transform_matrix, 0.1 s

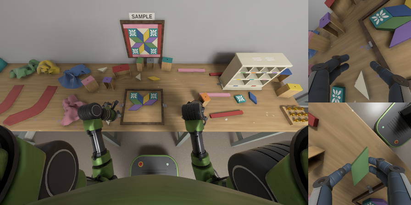R 400 -216 73, 14 -2 -99, -72 68 -11, 37, tips 0 -27 145, 12 27 147, -12 27 147. L 439 260 76, 65 15 -75, -39 -78 -49, 48, tips 0 33 145, 12 -32 147, -12 -32 146. Base. Head 0 60. Camera 98 0 747, 50 0 -87, 0 -100 0
right matrix: -0.676 -0.723 0.140 0.400 -0.732 0.681 -0.018 -0.216 -0.082 -0.114 -0.990 0.073; gripper: 0.037; thumb: 0.000 -0.027 0.145; index: 0.012 0.027 0.147; middle: -0.012 0.027 0.147
left matrix: 0.657 -0.387 0.646 0.439 -0.608 -0.779 0.152 0.260 0.445 -0.493 -0.748 0.076; gripper: 0.048; thumb: 0.000 0.033 0.145; index: 0.012 -0.032 0.147; middle: -0.012 -0.032 0.146
base: 0.000 0.000 0.000
head: 0.000 1.046

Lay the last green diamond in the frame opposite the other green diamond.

right matrix: -0.427 -0.889 0.168 0.419 -0.902 0.432 -0.005 -0.134 -0.068 -0.154 -0.986 0.070; gripper: 0.022; thumb: 0.000 -0.017 0.143; index: 0.012 0.018 0.145; middle: -0.012 0.018 0.145
left matrix: 0.850 -0.099 0.517 0.429 -0.200 -0.969 0.144 0.290 0.487 -0.226 -0.844 0.074; thumb: 0.000 0.034 0.145; index: 0.012 -0.033 0.147
head: 0.003 1.046
